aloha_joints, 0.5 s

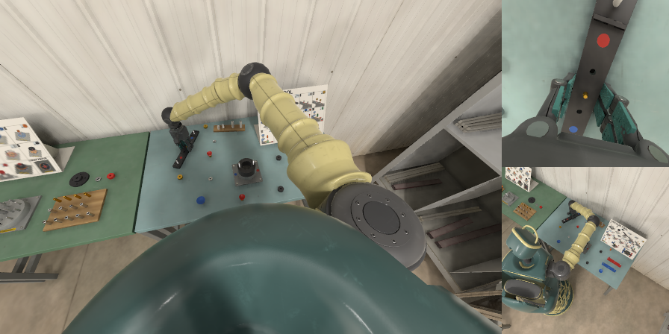R joints 89 18 59 69 101 60 93, 882 -69 19, 0 0 -100, 71 71 0, 44. Torso joints 827. Base. Head -33 57. Camera 110 -39 802, 46 -30 -84, -54 -84 0
[1.547, 0.320, 1.026, 1.200, 1.763, 1.051, 1.622, 0.39, 0.827, 0.000, 0.000, 0.000, -0.573, 0.988]

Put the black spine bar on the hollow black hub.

[1.596, 0.366, 1.024, 1.296, 1.753, 1.063, 1.578, 0.30, 0.827, 0.000, 0.000, 0.000, -0.572, 0.988]
